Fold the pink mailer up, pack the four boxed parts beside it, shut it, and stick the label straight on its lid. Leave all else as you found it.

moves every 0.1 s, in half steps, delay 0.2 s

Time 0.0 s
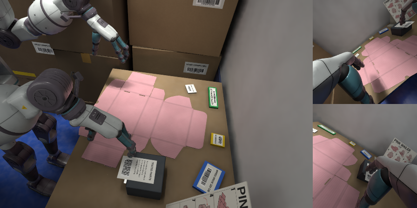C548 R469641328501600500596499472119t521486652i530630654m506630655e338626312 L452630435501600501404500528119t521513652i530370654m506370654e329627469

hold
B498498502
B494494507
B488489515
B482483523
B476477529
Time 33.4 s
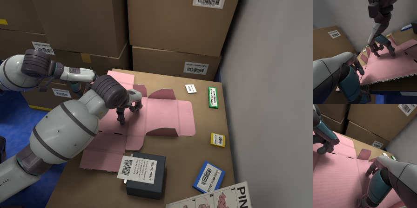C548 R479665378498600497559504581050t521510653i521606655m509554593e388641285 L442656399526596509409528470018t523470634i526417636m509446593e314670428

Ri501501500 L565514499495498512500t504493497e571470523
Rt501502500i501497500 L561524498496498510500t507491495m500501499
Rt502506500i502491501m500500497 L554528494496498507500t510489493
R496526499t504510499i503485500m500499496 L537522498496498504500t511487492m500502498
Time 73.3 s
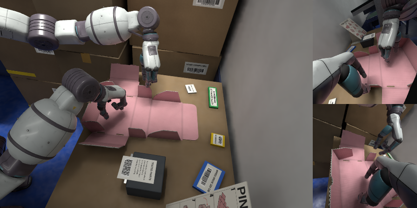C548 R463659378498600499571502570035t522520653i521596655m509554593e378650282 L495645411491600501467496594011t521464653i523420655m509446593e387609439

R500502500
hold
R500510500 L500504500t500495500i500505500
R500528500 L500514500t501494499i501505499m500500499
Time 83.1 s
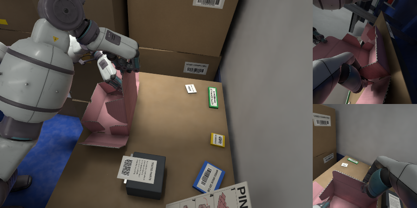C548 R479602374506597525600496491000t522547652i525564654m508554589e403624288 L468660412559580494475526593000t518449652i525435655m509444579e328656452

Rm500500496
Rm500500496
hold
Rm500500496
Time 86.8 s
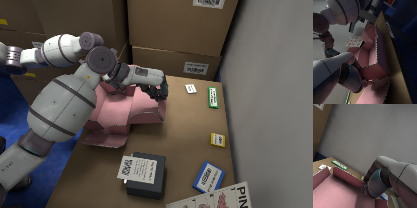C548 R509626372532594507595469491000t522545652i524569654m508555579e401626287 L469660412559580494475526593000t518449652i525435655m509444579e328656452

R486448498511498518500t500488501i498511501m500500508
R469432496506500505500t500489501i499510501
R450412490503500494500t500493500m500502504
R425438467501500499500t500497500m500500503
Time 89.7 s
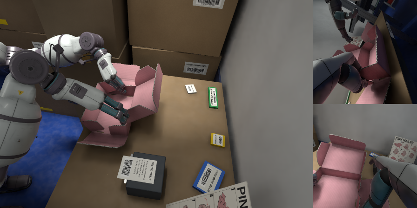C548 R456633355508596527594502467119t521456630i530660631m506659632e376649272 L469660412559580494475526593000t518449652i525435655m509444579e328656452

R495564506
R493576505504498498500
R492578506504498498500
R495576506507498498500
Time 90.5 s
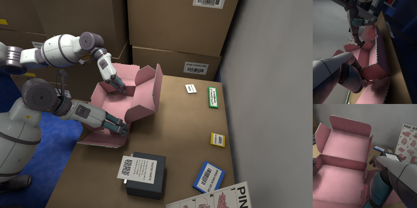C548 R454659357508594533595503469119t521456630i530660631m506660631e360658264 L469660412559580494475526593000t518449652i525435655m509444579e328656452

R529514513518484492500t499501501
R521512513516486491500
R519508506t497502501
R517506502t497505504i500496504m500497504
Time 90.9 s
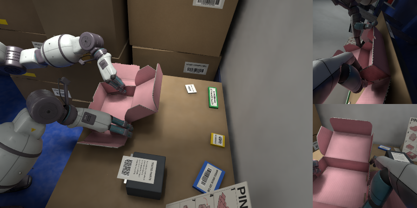C548 R458658359505589546598505479119t524454629i530660631m506660631e359657261 L469660412559580494475526593000t518449652i525435655m509444579e328656452

R514508502t498508507i500492507m500493507
R510508501t498512511i500490509m500490509
Rt498513511i500489509m500489509
R506512503i500489509m500489509
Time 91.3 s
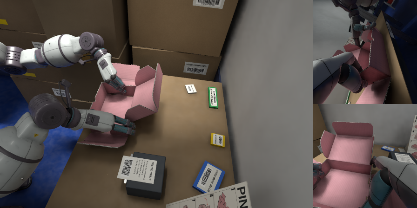C548 R460657360505587548598505481119t524455630i530654636m506655637e360657261 L469660412559580494475526593000t518449652i525435655m509444579e328656452

Rt497508506i501488509m500489508
Rt497504501i501487508m500489507
Rt496504501i501498500m500489507
Rt496507504i501495502m500501499
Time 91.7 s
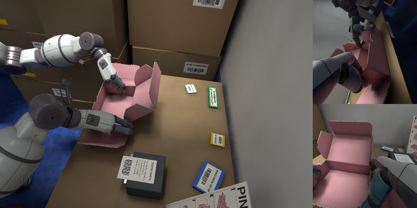C548 R461657359506587548598505480119t525459635i529645645m506641648e360657261 L469660412559580494475525593000t518449652i525435655m509444579e328656452

Rt496510507i501494503
Rt497510507m501503497
R502518507m500500499
R499520507t496506503i501493503
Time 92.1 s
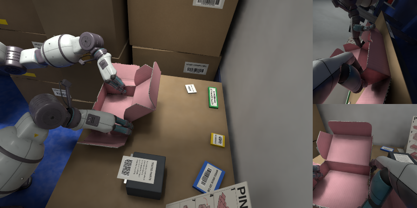C548 R461657359506587548598505479119t525460636i529644645m506639649e360657261 L469660412559580494475525593000t518449652i525435655m509444579e328656452

R499520507
hold
hold
L504504501500500500500
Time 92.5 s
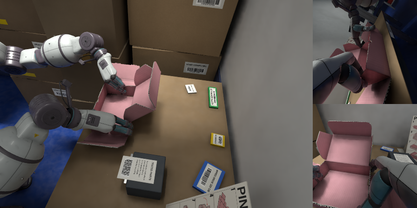C548 R461657359506587548598505479119t525461636i529643646m506639648e360657262 L469660412559580494475525593000t518449652i525435655m509444579e328656452

hold
hold
hold
L501502501500500500500
hold
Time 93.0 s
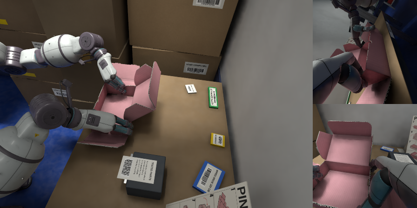C548 R461657359506587548598505479119t525461636i529643646m506639648e360657262 L469660412560580494475526593000t518450652i525435655m509444579e328656452

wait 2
Lt517469485i506528486
Lt510485494i503514494
Lt500501500i500499501
Lt500502500i500498501
Li499498500
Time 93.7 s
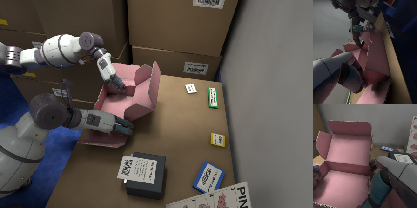C548 R461657359506587548598505479119t525461636i529643646m506639648e360657262 L468660412560580494475526593000t518451652i526434655m509444579e327656452

L503504500t501501500
Li500499499
Lt501505500i499494499m500500501
Lt503509501i498489499m500501506
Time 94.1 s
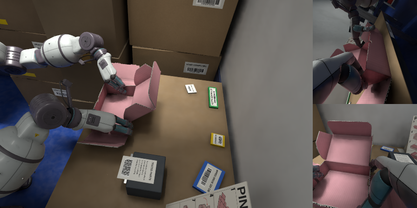C548 R461657359506587548598505479119t525461636i529643646m506639648e360657262 L469660412560580494475526593000t518453652i525432655m509444579e328656452

Lt503511501i498489500m500501505
Lt502506501i499494501m500501508
Lm500499505
Lm500498504
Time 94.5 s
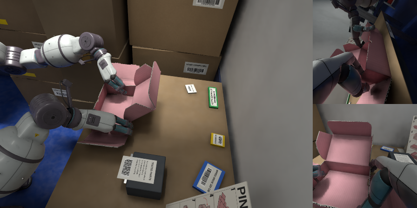C548 R461657359506587548598505479119t525461636i529643646m506639648e360657262 L469660412560580494475526593010t521463653i523421655m509445585e328656452

L501496501499494507500t500503500i499497500m500500503
L499488501494484516500t500507500i499493500m500500502
L493468502487472523500t500510500i499490500m500500502
L487448502483460531500t501511500i499489500m500500502
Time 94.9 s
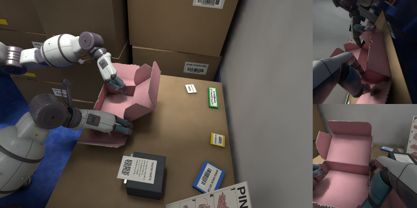C548 R461657359506587548598505479119t525461636i529643646m506639648e360657262 L468659412556583496469526591015t521467653i523417655m509445590e329656452

L486434506481454534500t500511500i499489500e524500479
L486434512479452535500t500509500i499492500m500501501
L489444528478452537500t500505500m500501501
L492452541478452537500
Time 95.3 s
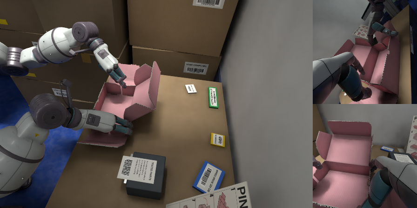C548 R461657359506587548598505479119t526461636i529643646m506639648e360657262 L464647413537593498436527572035t521480653i521404655m509445592e333656449

L495460560481450534500
L500466575485446529500e530484500
L508472587493444523500e527484503
L518476597499442516500
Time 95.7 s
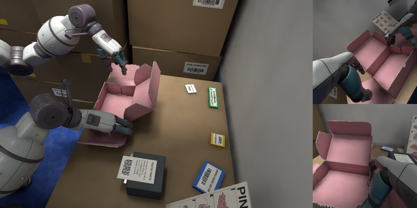C548 R461657359506587548598505479119t525461636i529643646m506639648e360657262 L461637425515599492410517540037t521482653i521402655m509445593e339653448

L519498590501446501500
L514532571498456485500
L505574542495472469500
L498600517495486455500
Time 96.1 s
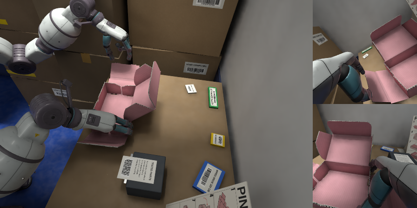C548 R461657359506587548598505479119t526461636i529642646m506639648e360657262 L464637443516599494401516502037t521482653i521402655m509445593e338654448

L494592489491498465500
L492558461485510487500
L498530442481520497500t511503501
L502526435481522494500t515505502
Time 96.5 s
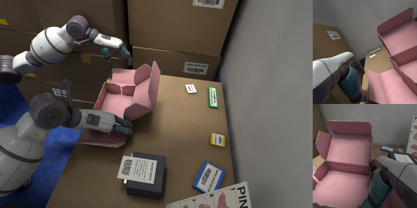C548 R460657359506587548598505479119t525462636i529643646m506639648e360657262 L463649444536593488407536498033t507477651i521402655m509445593e321663442

L503524430480522490500t524508504
L503528428481522488500t527509505
L504512436485520487500t518505502
R499520504498500493500 L498490442492518491500
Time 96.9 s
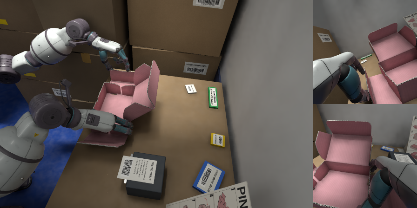C548 R461657359505587549598505480119t526462636i530642646m506639648e360657262 L463651430535589473408539509039t522484653i521403655m509445593e320664442

L497488444503522494500t505500500e508498497
L501490448514530496500t501500500
L507494456521542500500t498500500
L511502467524554506500t495501500i500501500
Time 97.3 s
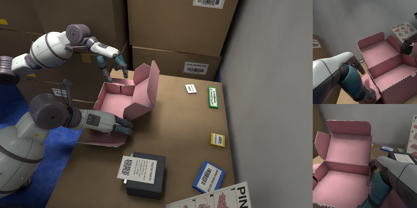C548 R461657359505587549598505480119t526461636i530642646m506639648e360657262 L462648418534589469413543526040t531484654i521402655m509445593e322663442

L513508474531562514500t492497500i500505500
L514514475538566523500t493493499i501508499e610418551
L514518475546566530500t495490499i501510499e621410530
L512522478551562530500t498489500i501510500
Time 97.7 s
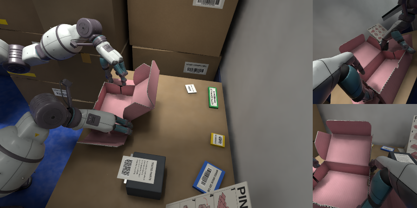C548 R461657360506587548598505480119t526462636i530642646m506639648e360657262 L463649412514597481430524567035t524481654i522407655m509445593e339650455

L508524485550556526500t499490500i501511500
L505526491542552519500t499490500i501511500
L504522496531548514500t499490500i501510500
L504518498517544508500i501504500
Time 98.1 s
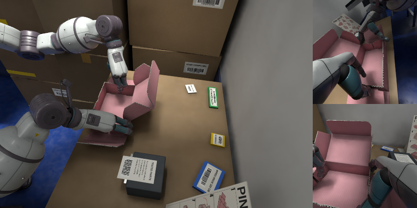C548 R461657359505587549598505480119t526462636i530641647m506639648e360657262 L463654410495599514463485592016t522470653i523421655m509445593e359633456

L506512500506540503500i501505500
L506508500500536500500t500494499i500504500
L506504503493524499500t500494499i500504500
L505504507484512499500t500494500i501505500
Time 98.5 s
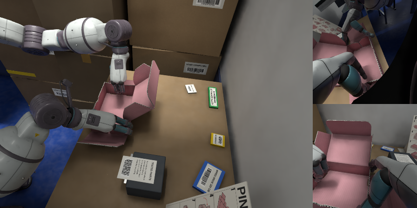C548 R461657360506587549598505480119t526462636i530641647m506639648e360657262 L464656410498597523492477597005t522463654i524428655m509445593e366628455

L503504511480502501500t500495500i501505500
L503504511479500500500t500495500i501505500
L502504510479500500500t499494500
L502504510479500500500t499494500i500502500
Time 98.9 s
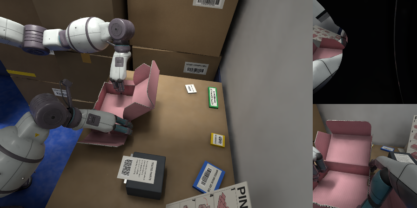C548 R461657360505587549598505480119t526462636i530641647m506639648e360657262 L464656411500599511498489599000t522457654i525433655m509445593e365629455

L503504508484498499500t500498499
Lt501486495i502516494m500500498
Lt503474489i505529487m500501496
Lt504466484i507534481
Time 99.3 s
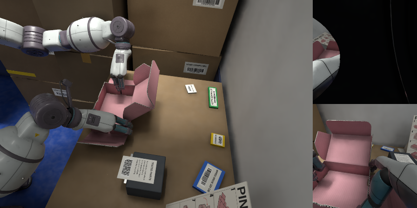C548 R461657360506587549598505480119t526462636i530641647m506639648e360657262 L464656412500600500497500600000t522454653i525435655m509445592e363630455

Li507533482m500500496
Lt504466484i507534482m500500496
Lm500500496
Lm500500496
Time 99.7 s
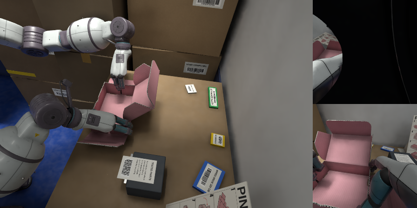C548 R461657360506587549598505480119t526462636i530641647m506639648e360657262 L464657412500600500497500600000t522452653i525436655m509446587e363630455

hold
L504504498m500500496
hold
Lm500499497
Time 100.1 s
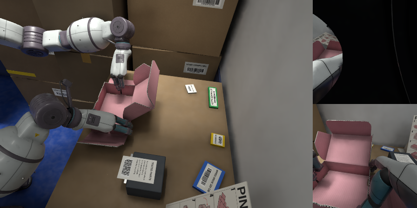C548 R461657360506587549598505480119t526462636i530641647m506639648e360657262 L465657412500600500497500600000t522452653i525436655m509446582e363630455

hold
hold
Lt503476491i505525489
Lt501493498i501507498
Lt500501500i500499500
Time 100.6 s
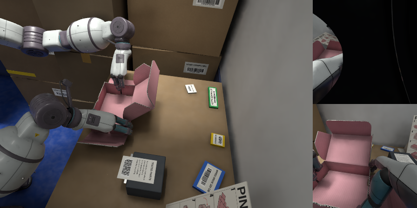C548 R461657360506587549598505480119t526462636i530641647m506639648e360657262 L465657412500600500497500600000t522453653i525436655m509445579e363630455

L503506500
Li500499500
Lt500499499i499495501
Lt500501499i499493500
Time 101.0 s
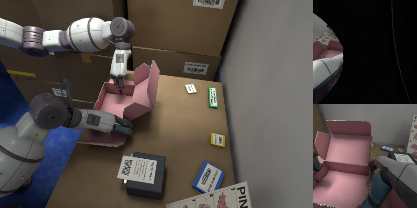C548 R461657359506587549598505480119t526462636i530641647m506639648e360657262 L465657412500600500497500600000t521456653i525437655m509445579e363630455

Lt500505499i498483500m500501505
Lt500509500i498483498m500501508
Lt500510501i499491500m500501507
Lt500508501m500500503
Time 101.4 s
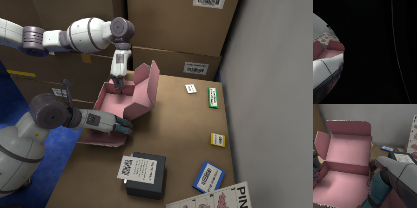C548 R461657360505587549598505480119t526462636i530641647m506639648e360657262 L465657412500600501497499600006t521460652i524423654m509446584e363630455

Lt500505500i500502501m500500503
hold
Lm500500503
Lt501500501m500500503
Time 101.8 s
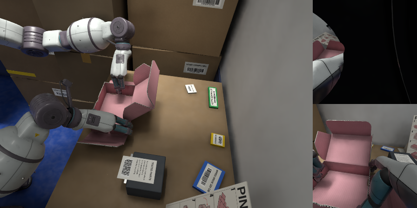C548 R461657360505587549598505480119t526462636i530641647m506639648e360657262 L465657412500600501497499600014t521468653i523421655m509446589e363630455

Lt501499501
Lt501498501m500499502
Lt501497500
L501498501499498501500
L501478499501488501500t500497500
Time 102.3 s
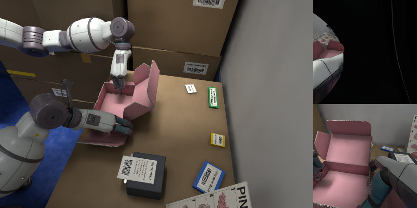C548 R461657360505587549598505480119t526462636i530641647m506639648e360657262 L465657412500600501497499600013t521467654i523422655m509446592e363630455

L501452499504472501500
L499426499507456501500
L497416503506444500500t500498499
L496430510500438497500
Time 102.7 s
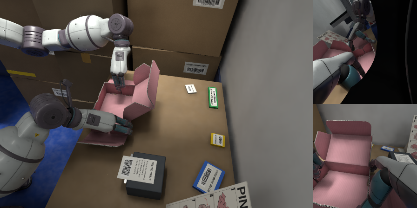C548 R461657360505587549598505480119t526462636i530641647m506639648e360657262 L464650412499600503483497598011t521465654i523422655m509445593e361630457

L495452517494436495500t500502500i500498500
L494470524490436493500t500506500i499495500
L494476527490436491500t500509500i499492499e448540507
L496484531488438489500t500511500i499490500e445546499
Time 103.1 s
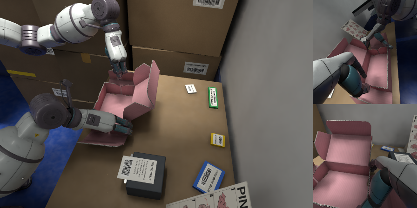C548 R461657360505587549598505480119t526462636i530641647m506639648e360657262 L463635414501600502441499581011t521464653i523421655m509445593e354634462

L498492538485438487500t500511500i499489500
L500500554483440482500t500511500i499489500
L501512565480442480500i499492500
L503532575477446474500t500503500
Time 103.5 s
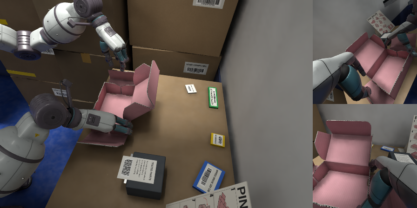C548 R461657360505587549598505480119t526462636i530641647m506639648e360657262 L463631421511599493412513545030t521477653i522408655m509445593e342644461

L503550572477456472500
L500560548483474474500
L497558519489492479500
L499540504
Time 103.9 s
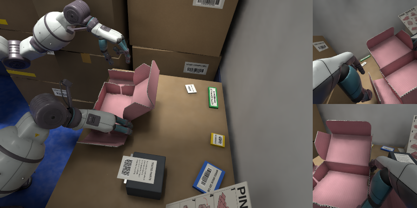C548 R461657360505587549598505480119t526462636i530641647m506639648e360657262 L463637435532593484406534509038t521482653i521402655m509445593e324656456

hold
L503506500
L501506499500500500500
hold
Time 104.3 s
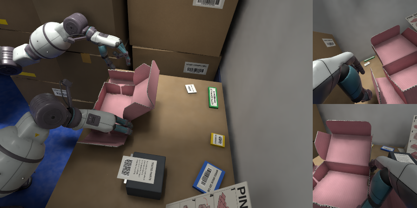C548 R461657360505587549598505480119t526462636i530641647m506639648e360657262 L463643436539590482409540506038t521482653i521402655m509445593e319659454

L503506500
L504518501501498501500
L506534503502494504500
L506554505502492504500
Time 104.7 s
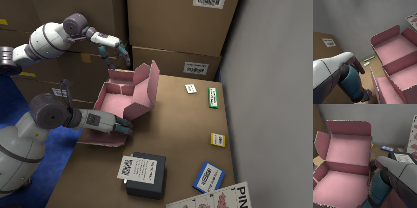C548 R461657360505587549598505480119t526462636i530641647m506639648e360657262 L463643436539590482409541506038t521482653i521402655m509445593e318659454

L507566507502492504500
L507572504500494506500e486516477
L504564498497498506500e490512481
L502542491495502503500
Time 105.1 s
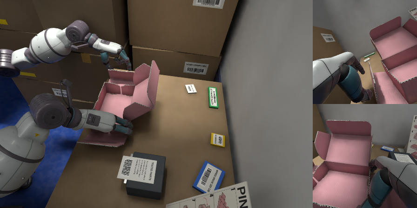C548 R461657360505587549598505480119t526462636i530641647m506639648e360657262 L464655437537592485407538502038t521482653i521402655m509445593e316662450

L501512487493504502500
L499484483491506498500
L499468477491508495500
L495462469490512493500t502501500
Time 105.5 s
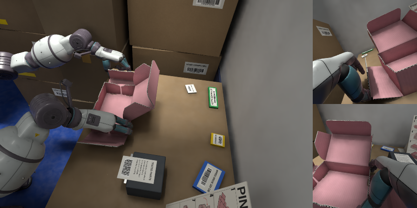C548 R461657360505587549598505480119t526462636i530641647m506639648e360657262 L464661435535592480407536502038t520482653i521402655m509445593e315662449

L495462463488516492500
L493468456492520491500
L493476451500524492500t502501501
L494482449510530495500
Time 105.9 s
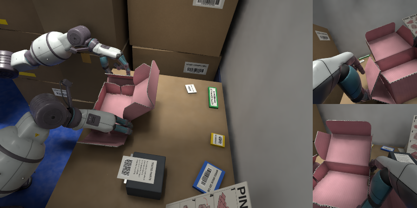C548 R461657360505587549598505480119t526462636i530641647m506639648e360657262 L463652428537588470409541509038t521482653i521402655m509445593e316661451

L498488455514530499500
L501494472510520501500t501500500
Li501502500
hold
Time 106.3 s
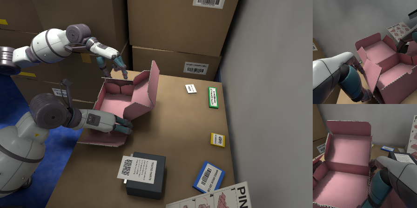C548 R460657360505587549598505480119t526462636i530641647m506639648e360657262 L461648418534589470414543529039t522483654i521401655m509445593e319658456

R500518503 Li500501500
Lt502499499
hold
hold
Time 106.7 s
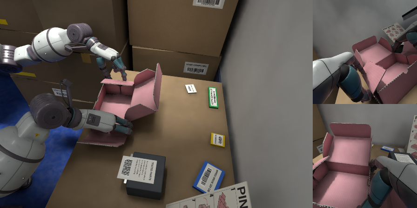C548 R461657360505587549598505480119t526461636i530641646m506639648e360657262 L461648417533589470415542531039t521483654i521402655m509445593e319657456

Li500499500
hold
Le502508486
Lt501498500e505518461
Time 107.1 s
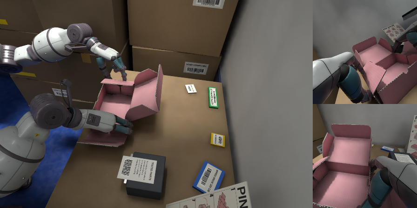C548 R461657360505587549598505480119t526461636i530642646m506639648e360657262 L461648417533589470415542531039t521483653i521402655m509445593e319657456

Le510526441
Le512526433
L501504499e515524430
Lt502498501e516522428
